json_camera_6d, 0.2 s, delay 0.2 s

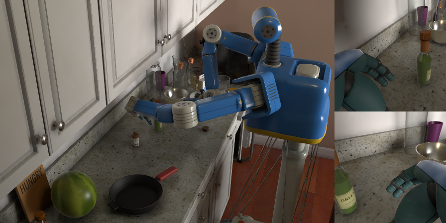R 75 13 2269, -62 77 14, -36 -44 82, 63, tips 15 8 124, 21 86 125, 5 86 125. L -106 40 2068, 45 61 65, 53 41 -75, 62, tips 15 -9 124, 21 -85 125, 4 -85 125. Camera 1194, 0 -88 -48
{"right": {"position": [0.075, 0.013, 2.269], "rotation": [-0.693, -0.463, -0.553, -0.360, -0.443, 0.821], "gripper": 0.063, "thumb": [0.015, 0.008, 0.124], "index": [0.021, 0.086, 0.125], "middle": [0.005, 0.086, 0.125]}, "left": {"position": [-0.106, 0.040, 2.068], "rotation": [0.720, -0.681, 0.137, 0.527, 0.407, -0.746], "gripper": 0.062, "thumb": [0.015, -0.009, 0.124], "index": [0.021, -0.085, 0.125], "middle": [0.004, -0.085, 0.125]}}

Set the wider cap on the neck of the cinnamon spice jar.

{"right": {"position": [0.175, 0.037, 2.261], "rotation": [-0.816, 0.048, -0.577, -0.546, -0.395, 0.739], "gripper": 0.063, "thumb": [0.015, 0.008, 0.124], "index": [0.021, 0.085, 0.125], "middle": [0.005, 0.086, 0.125]}, "left": {"position": [-0.150, 0.117, 2.049], "rotation": [0.291, -0.957, 0.012, 0.853, 0.254, -0.457], "gripper": 0.061, "thumb": [0.015, -0.009, 0.124], "index": [0.021, -0.085, 0.125], "middle": [0.004, -0.086, 0.125]}}
